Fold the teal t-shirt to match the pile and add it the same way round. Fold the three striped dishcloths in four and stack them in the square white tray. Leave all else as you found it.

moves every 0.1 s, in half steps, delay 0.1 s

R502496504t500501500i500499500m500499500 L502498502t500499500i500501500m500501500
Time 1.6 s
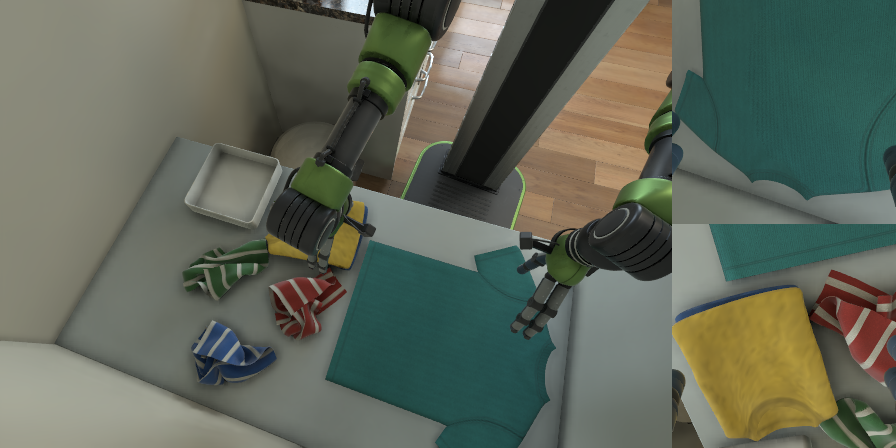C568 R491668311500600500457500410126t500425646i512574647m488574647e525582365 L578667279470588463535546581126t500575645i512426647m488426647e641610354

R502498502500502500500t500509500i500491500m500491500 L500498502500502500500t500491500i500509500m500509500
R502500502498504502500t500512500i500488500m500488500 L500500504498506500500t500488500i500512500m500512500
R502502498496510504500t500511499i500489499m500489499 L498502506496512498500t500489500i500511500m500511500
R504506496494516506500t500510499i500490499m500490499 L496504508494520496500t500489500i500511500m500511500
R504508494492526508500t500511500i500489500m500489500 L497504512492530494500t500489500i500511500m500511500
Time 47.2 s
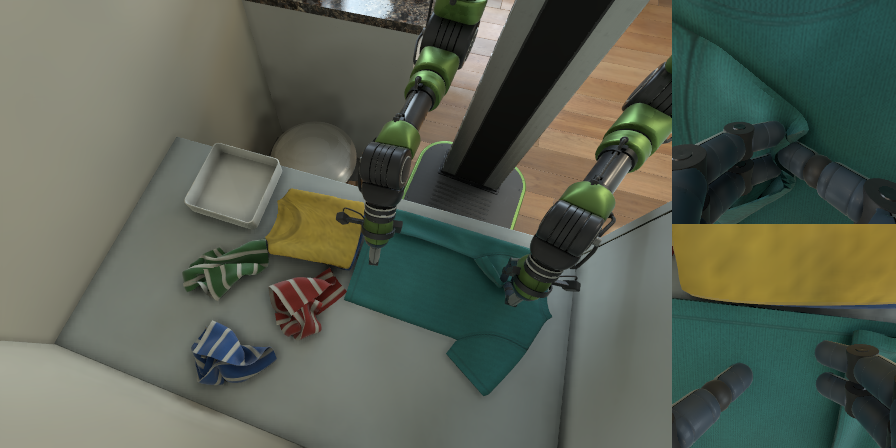C568 R513694314500600500514500599040t500471646i512528646m488528647e553641410 L586701291504599511467512406000t500505641i512492644m488493644e649641366

L491498477520506493500
L491500477520506493500
L489504477520506493500
L489504475520506493500
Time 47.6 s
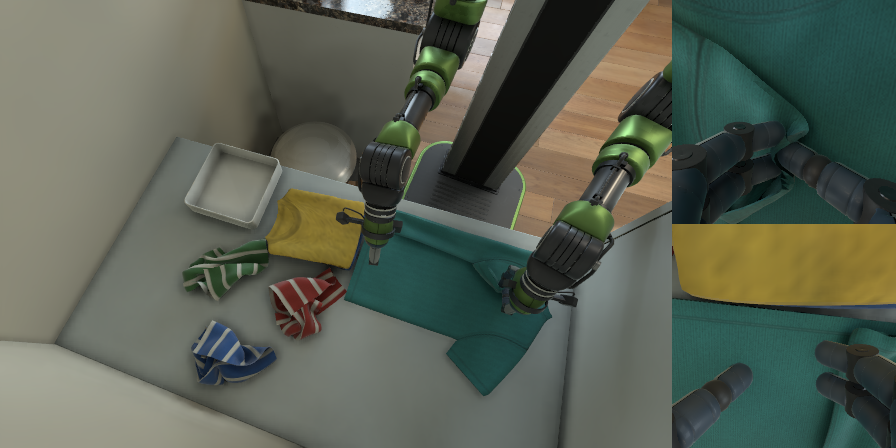C568 R513694314500600500514500599040t500471646i512528646m488528647e553641410 L584701288508597522465524410000t500505641i512492644m488493644e643639359

L491506479516506493500
L493504482514504495500
L495502490
L498500496504502498500
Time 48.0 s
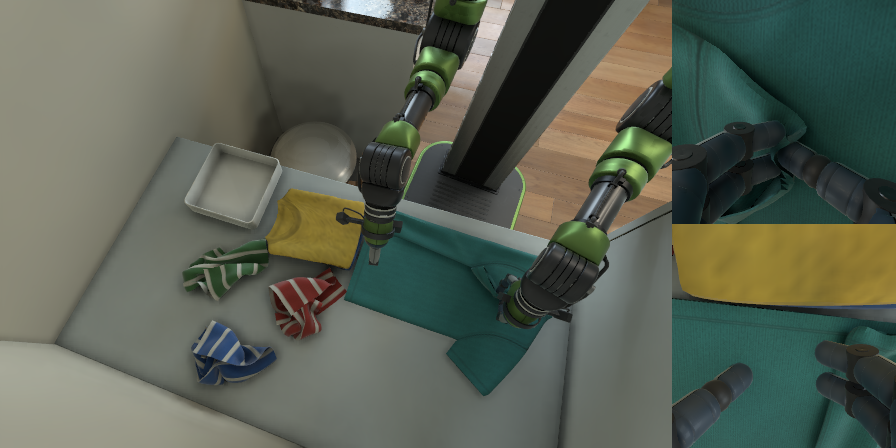C568 R513694314500600500514500599040t500471646i512528646m488528647e553641410 L583702285513594531463533413000t500505641i512492644m488493644e637635351

L500498500
hold
hold
hold
hold
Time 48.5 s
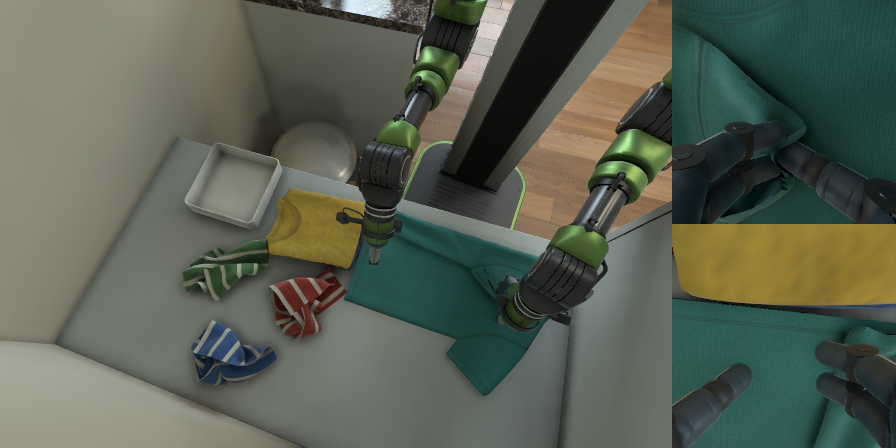C568 R513694314500600500514500599040t500471646i512528646m488528647e553641410 L583702284514594531463534414000t500505641i512492644m488493644e636634349

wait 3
L504498506
L505498510
L507498516
L507498520
L509498521
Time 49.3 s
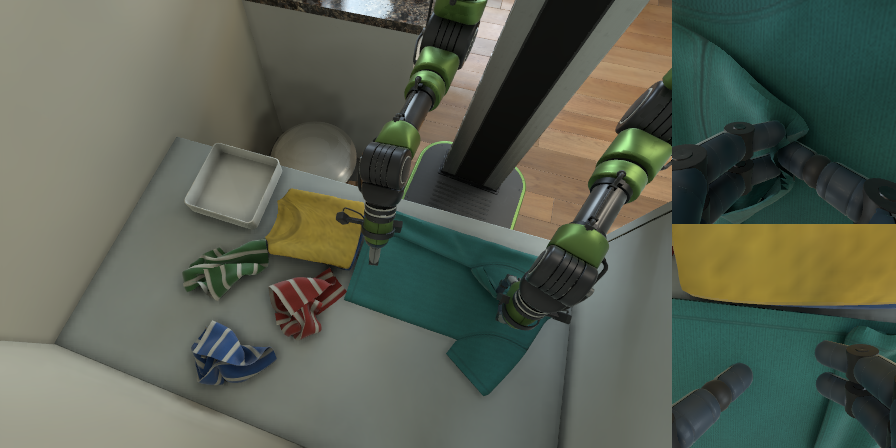C568 R513694314500600500514500599040t500471646i512528646m488528647e553641410 L583702285514594531463534414000t500505641i512492644m488493644e637634350

L509498521
L509498521
L509498521
L509498521
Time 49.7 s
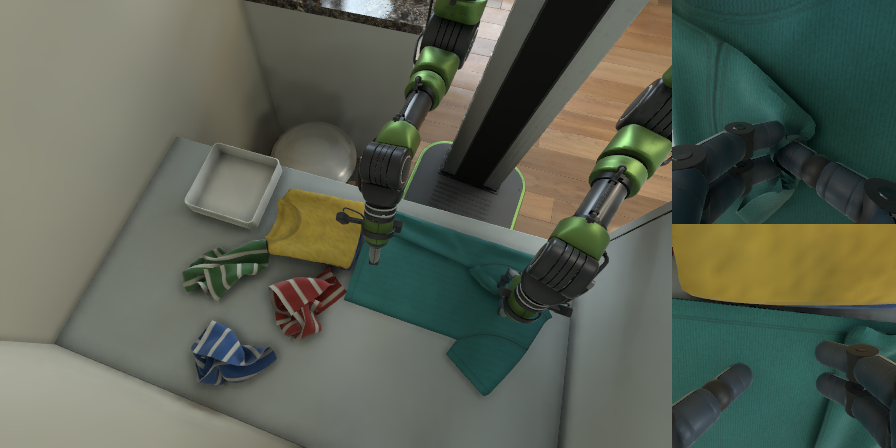C568 R513694314500600500514500599040t500471646i512528646m488528647e553641410 L584701288514594531463534414000t500505641i512492644m488493644e638636352

L507498518
L505498512
hold
hold
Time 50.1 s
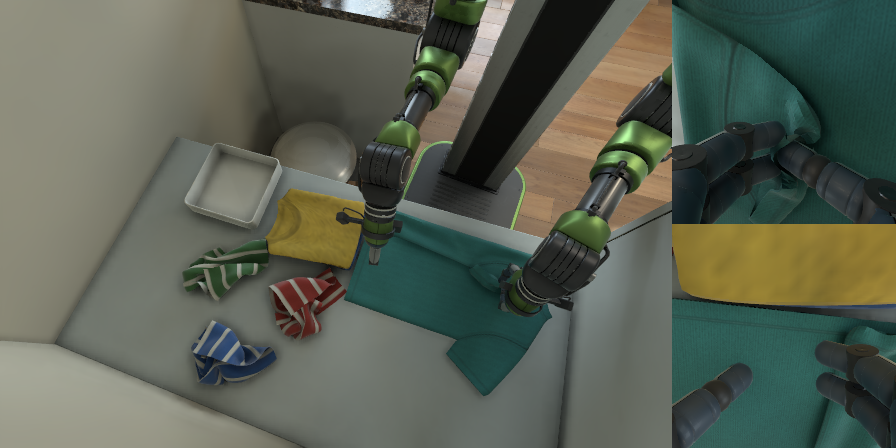C568 R513694314500600500514500599040t500471646i512528646m488528647e553641410 L585701291514594531463534414000t500505641i512492644m488493644e640637355

hold
L502498502
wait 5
L500500496502500500500
L498500492502502500500
L493500484504504498500
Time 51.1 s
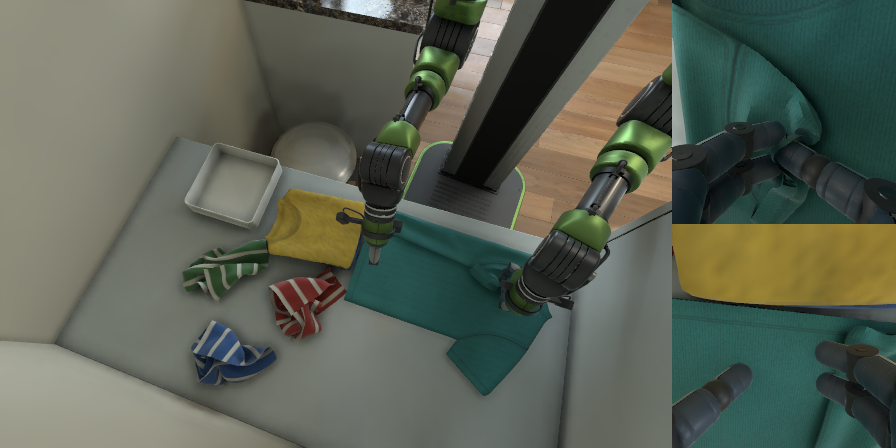C568 R513694314500600500514500599040t500471646i512528646m488528647e553641410 L585701291514594532463534414000t500504641i512492644m488493644e640637355

L493500480506506498500
L491500479506506498500
L493500480508506498500
L491500480506504498500
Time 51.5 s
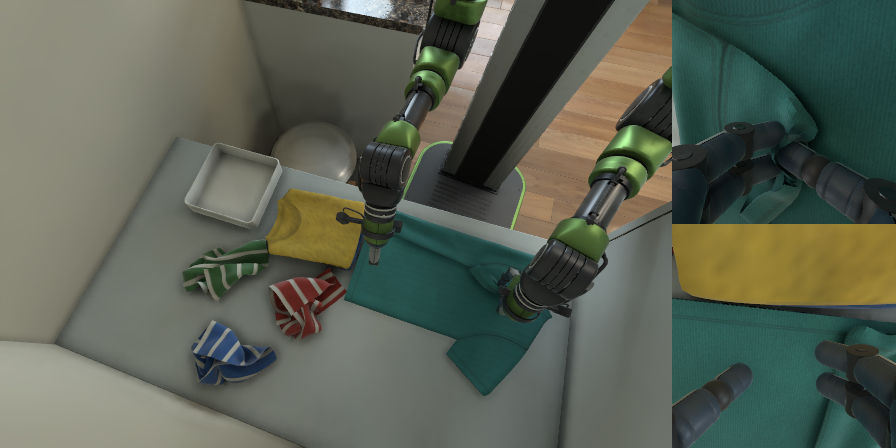C568 R513694314500600500514500599040t500471646i512528646m488528647e553641410 L584702288516593534461537416000t500504641i512492644m488493644e637635351

L493500484506504498500
L495498488
hold
L500498498
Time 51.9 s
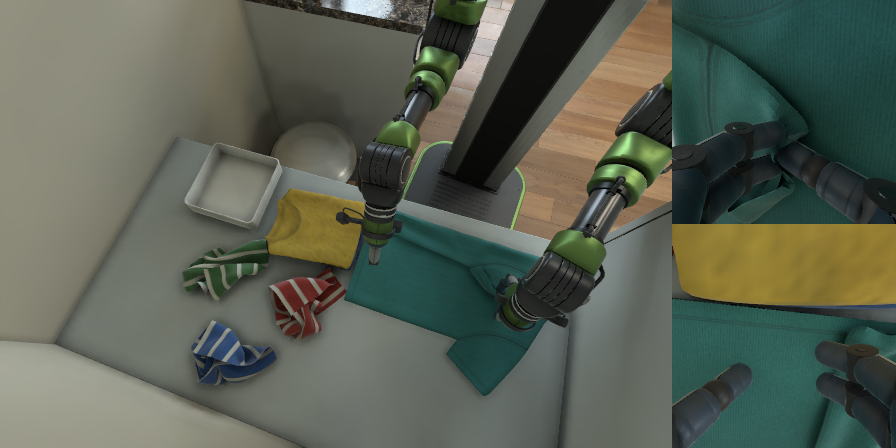C568 R513694314500600500514500599040t500471646i512528646m488528647e553641410 L583702286518591537460541418000t500504641i512492644m488493644e634633347

hold
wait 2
L500498500498500500500t500485491i500514493m500514493
L500498500496500502500t500498499i500503498m500502498
L498498498492500502500t500514504i500489502m500489502
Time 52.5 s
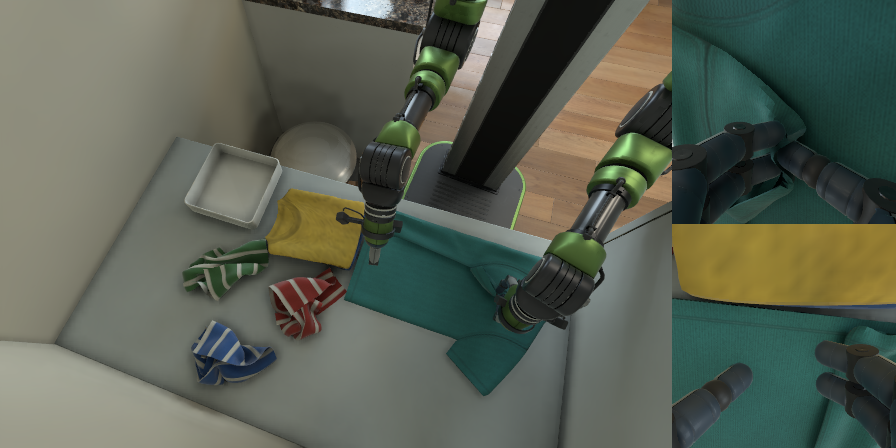C568 R513694314500600500514500599040t500471646i512528646m488528647e553641410 L583702285518591536460540418000t500505641i512492644m488493644e634632346

L498498496490500505500t500520505i500484502m500484502
L496498494488500505500t500522504i500483502m500483502
L496496494488500507500t500511502i500491501m500491501
L494496494488500507500t500503500i500497500
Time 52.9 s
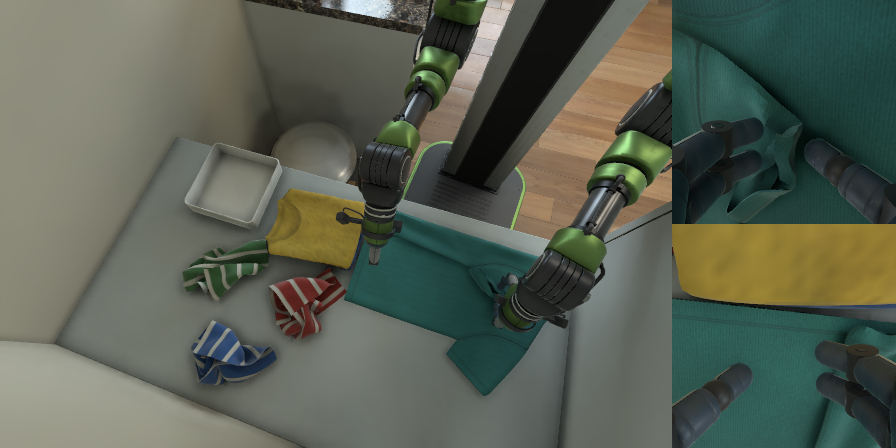C568 R513694314500600500514500599040t500471646i512528646m488528647e553641410 L582702284516594532459535416031t500525645i512477647m488477646e635633348

L496498494488500507500
L494498494488500505500t500499500
L496498494488500505500
L496496496490500505500
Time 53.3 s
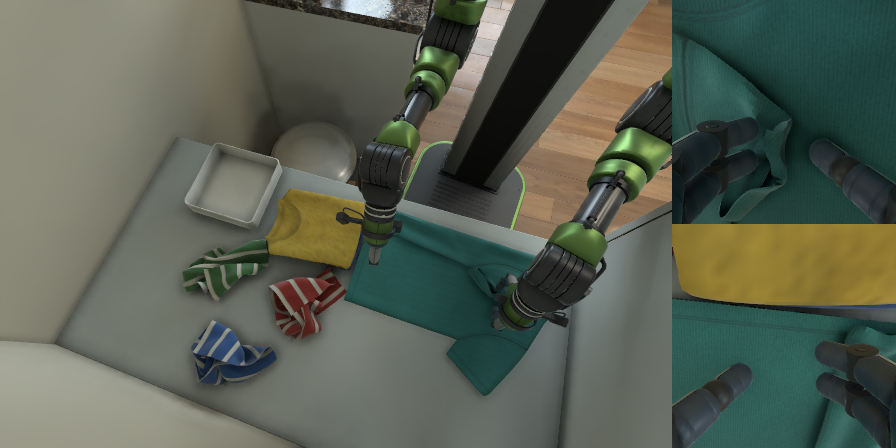C568 R513694314500600500514500599040t500471646i512528646m488528647e553641410 L581702283513596526458529414033t500525645i512476646m488476646e636634350

L498498496492500504500
hold
hold
hold
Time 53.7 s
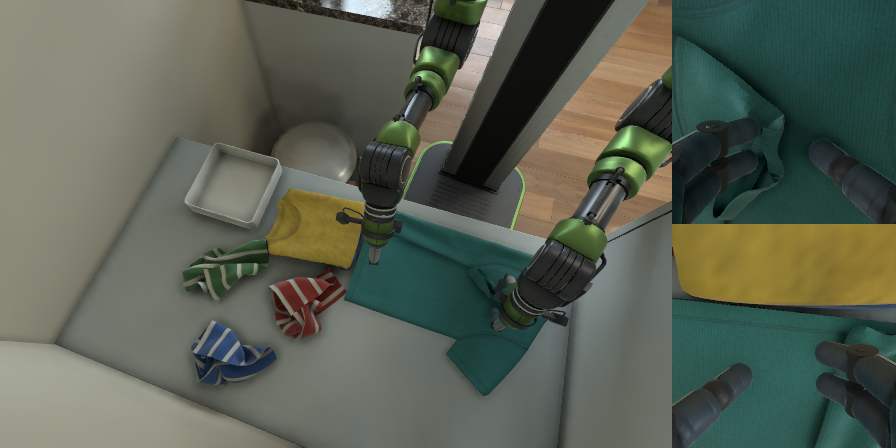C568 R513694314500600500514500599040t500471646i512528646m488528647e553641410 L580701282511597522457525413032t500525645i512476646m488476646e637635351

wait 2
L500498502498500500500
hold
L500498506494500502500
L500498506492500504500
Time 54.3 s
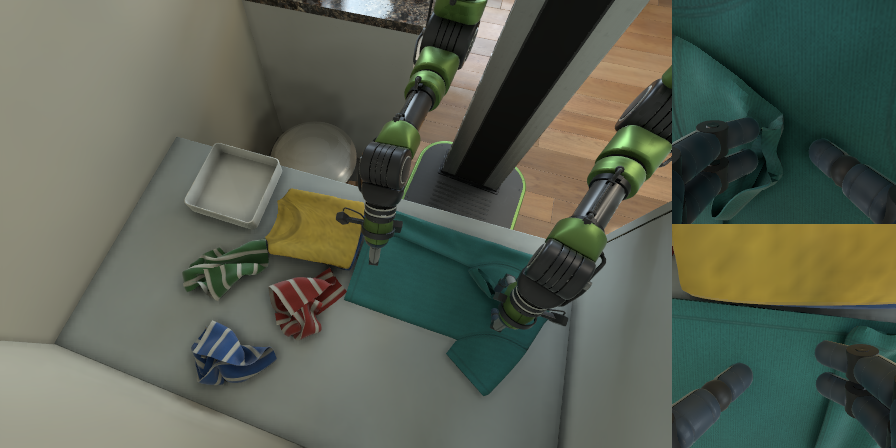C568 R513694314500600500514500599040t500471646i512528646m488528647e553641410 L580702282511597521457524413032t500525645i512476646m488476646e637635351

L498500508490500505500
L495500510488500507500
L491502511486500507500
L489500511484500507500
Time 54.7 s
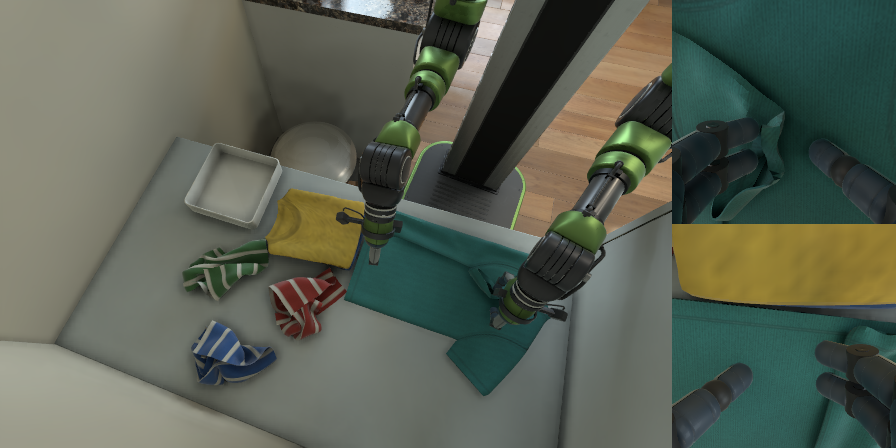C568 R513694314500600500514500599040t500471646i512528646m488528647e553641410 L579702283508598517457518412032t500525645i512476646m488476646e639637354

L485500511484500507500
L483500511484500509500
L479500509486500507500
L476502507488500507500
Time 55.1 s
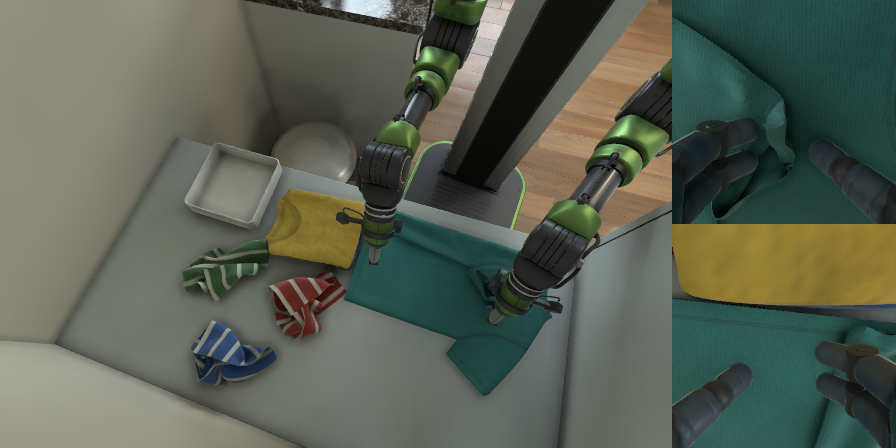C568 R513694314500600500514500599040t500471646i512528646m488528647e553641410 L577702284504600508456509411032t500525645i512476646m488476646e641638358

L470500504490500505500
L466500502490500505500
L462500500492500504500
L462500498492500504500
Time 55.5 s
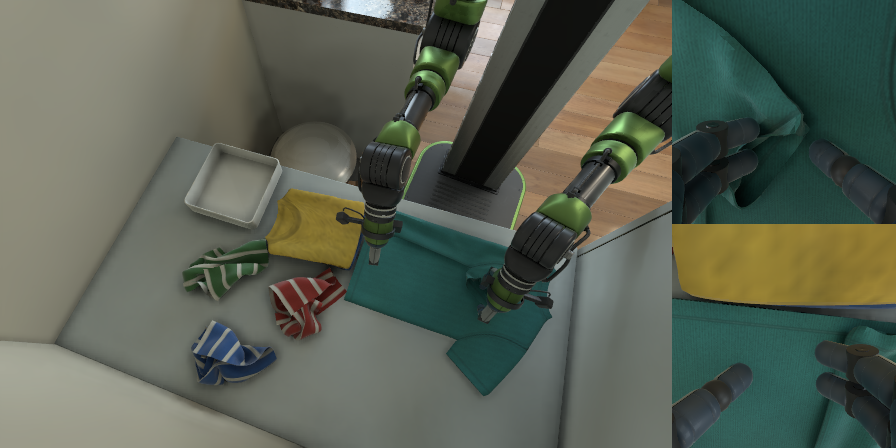C568 R513694314500600500514500599040t500471646i512528646m488528647e553641410 L572702284502600503456503410032t500525645i512476646m488476646e641638359

L463500492494498502500
L463498488496496502500
L463496484
L463496482500494502500
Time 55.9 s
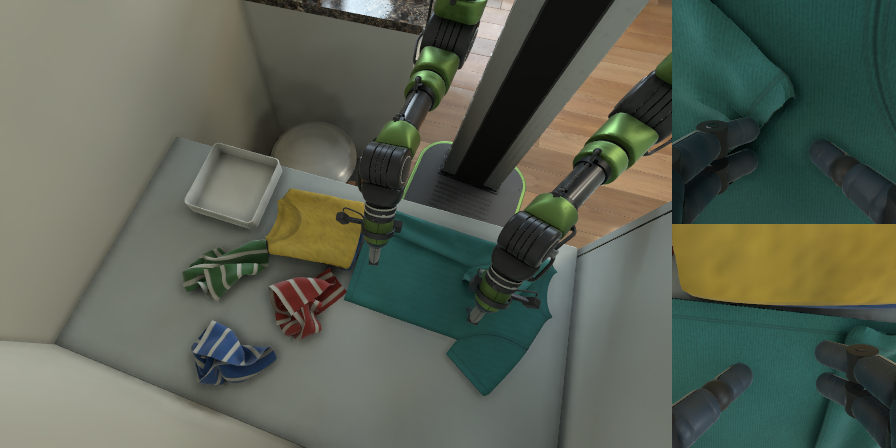C568 R513694314500600500514500599040t500471646i512528646m488528647e553641410 L566702283500600500457500410032t500525645i512476646m488476646e637637358

L469496482500494500500
L475496481500492500500
L483494481500490500500
L489492481500488500500
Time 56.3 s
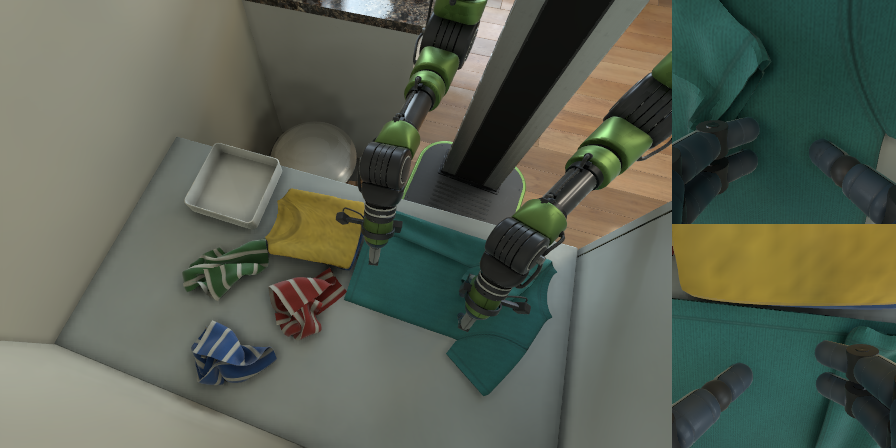C568 R513694314500600500514500599040t500471646i512528646m488528647e553641410 L561702280500600500460500408032t500525645i512476646m488476646e632635354

L493490480500484500500
L495490482500484500500
L497488482500482500500
L497486484498482500500
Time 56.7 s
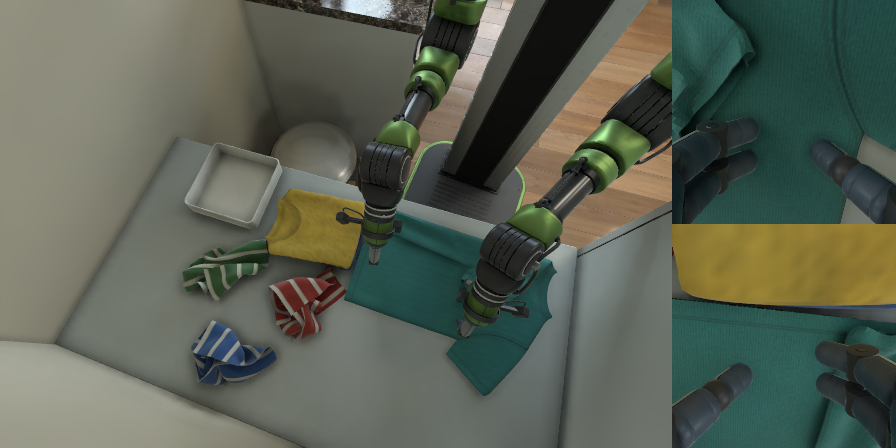C568 R513694314500600500514500599040t500471646i512528646m488528647e553641410 L559701277500600500467500405032t500525645i512476646m488476646e629632351

L499484484498482500500
L499480486498484500500
L501480488500484500500
L503480488500484500500
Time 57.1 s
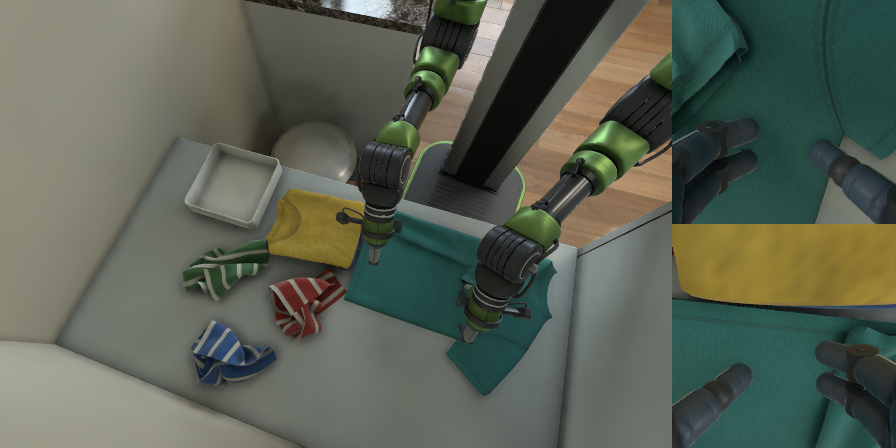C568 R513694314500600500514500599040t500471646i512528646m488528647e553641410 L559699274500600500476500403032t500525646i512476646m488476646e627631349

L505482490500486500500
L506484492500488500500
L506486496500492500500
L504490498500494500500
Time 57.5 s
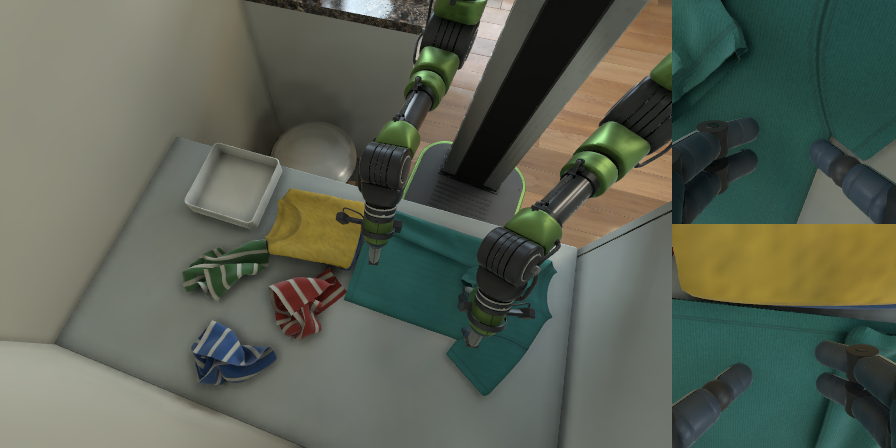C568 R513694314500600500514500599040t500471646i512528646m488528647e553641410 L559696273500600500484500401032t500525645i512476646m488476646e626630348

hold
L502496500
hold
hold
B500496500
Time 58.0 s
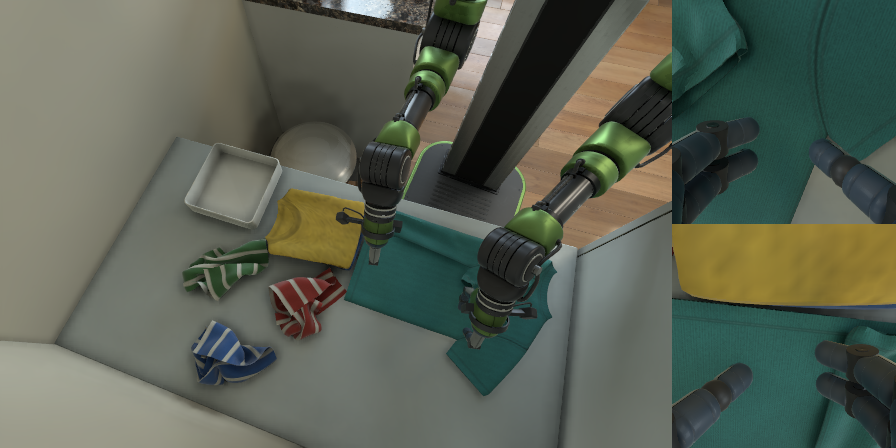C568 R513694314500600500514500599040t500471646i512528646m488528647e553641410 L560695272500600500485500401032t500525646i512476646m488476646e626630348

B500487500
B500478500
R496500504498500500500 B500478500
hold
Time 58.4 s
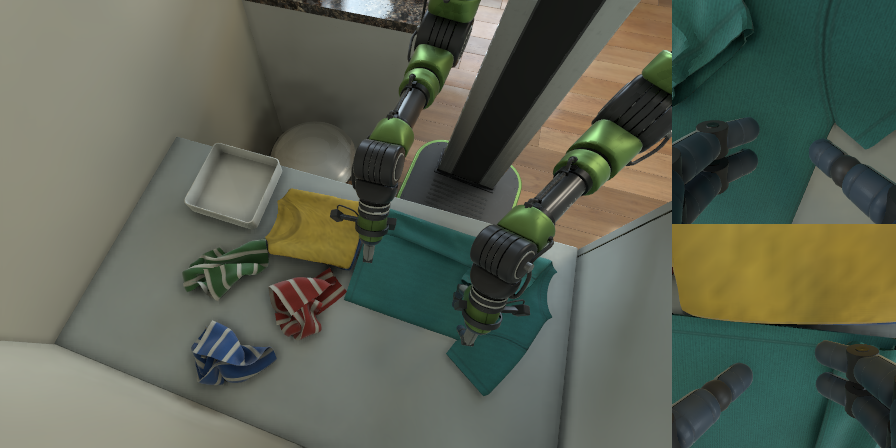C568 R509694316500600500514500599040t500471646i512528646m488528647e549641412 L555695274500600500486500401032t500525646i512476646m488476646e622630350

hold
hold
hold
R504498500
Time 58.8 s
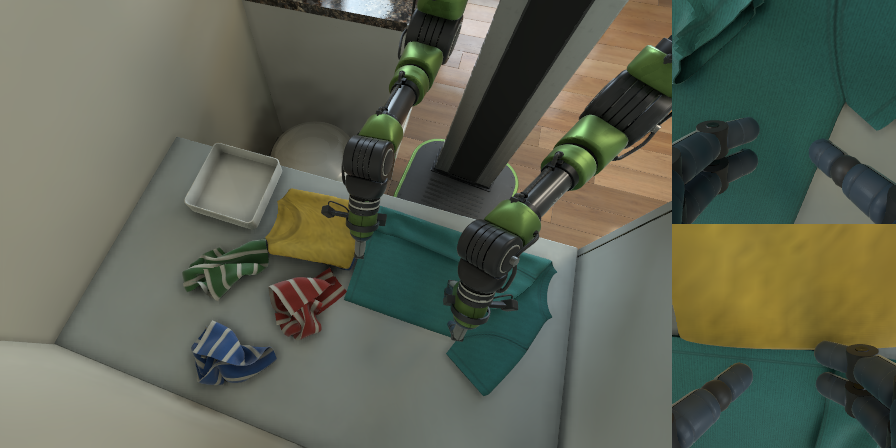C568 R506694318500600500514500599040t500471646i512528646m488528647e546641413 L553695275500600500485500401032t500525645i512476646m488476646e619630351

hold
hold
hold
hold
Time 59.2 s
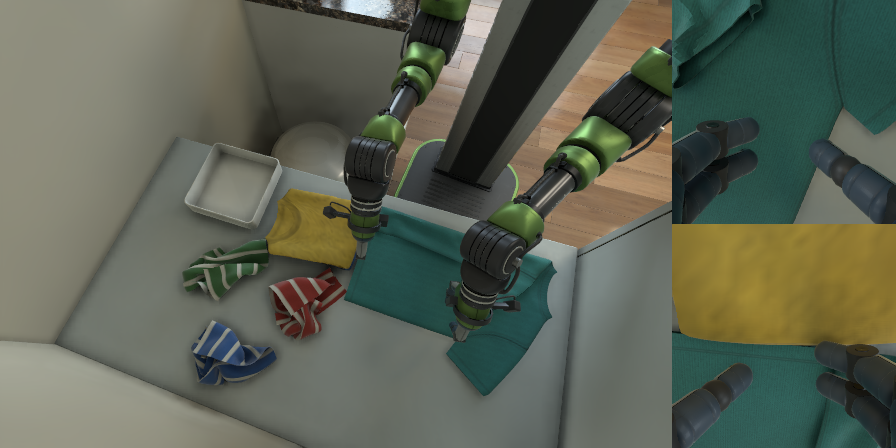C568 R506694318500600500514500599040t500471646i512528646m488528647e547641413 L553695275500600500485500401032t500525645i512476646m488476646e619630351

hold
R504496498t500502500m500499500 L506498498t500499500
R501490482t500506500i500496501m500495500 L512490491502498500500t500497500i500502500m500502500
R498484464502498500500 L517482481502494500500t500489497i500508498m500508498
